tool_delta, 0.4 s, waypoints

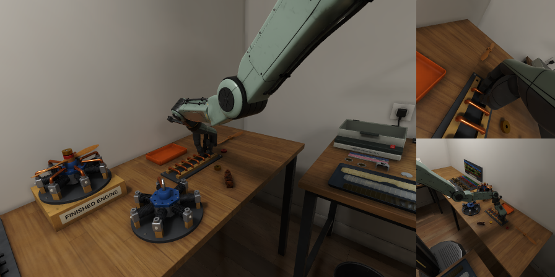R -40 436 908, 0 100 0, 66 0 75, 3, tips 19 42 148, 30 65 150, 8 65 149, -13 49 77. Base. Camera 475, -2 38 93, 100 5 0

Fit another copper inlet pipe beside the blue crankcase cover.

R497495470500500496497t502519494i498489496m499492496r500501495 B500500500
